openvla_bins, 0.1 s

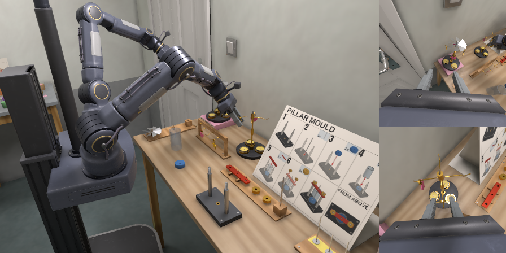R 218 -21 1253, 59 79 19, -32 44 -84, 32. L -54 -331 1539, 78 60 19, -13 45 -88, 50. Camera 699, -6 -89 -45

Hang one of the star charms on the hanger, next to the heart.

129 127 130 129 140 134 68 128 128 128 128 128 128 116
